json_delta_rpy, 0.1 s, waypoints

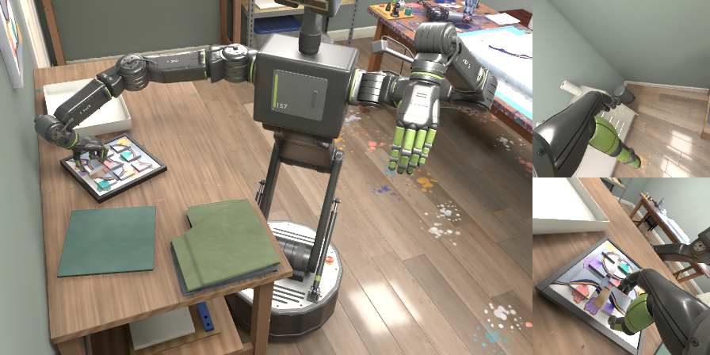R 332 -607 864, 0 -1 -100, -92 39 0, 48, tips 15 15 124, 24 78 125, 6 78 125, -10 43 56, -22 42 51. L 498 297 1295, 0 0 -100, -100 0 0, 96, tips 15 12 123, 21 -106 124, 4 -106 125, -13 -107 122, -28 -104 102. Base. Camera 1339 241 1871, -74 -19 -65, -30 95 6

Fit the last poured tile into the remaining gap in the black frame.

{"right": {"position": {"x": -12.2, "y": -6.0, "z": -10.5}, "rotation": {"roll": -0.2, "pitch": -0.1, "yaw": -3.4}, "grip": 0.35, "thumb": {"thumb_x": 0.1, "thumb_y": 8.8, "thumb_z": -1.0}, "index": {"index_x": -0.4, "index_y": -3.8, "index_z": -0.4}, "middle": {"middle_x": -0.1, "middle_y": -4.0, "middle_z": 0.0}, "ring": {"ring_x": -0.1, "ring_y": -0.5, "ring_z": 0.6}, "little": {"little_x": 0.3, "little_y": 0.0, "little_z": -0.1}}, "left": {"position": {"x": 0.2, "y": 0.5, "z": -0.3}, "rotation": {"roll": -0.1, "pitch": 0.0, "yaw": 0.0}}, "base": {"forward": -0.3, "left": 0.0, "turn_left": 0.0}}
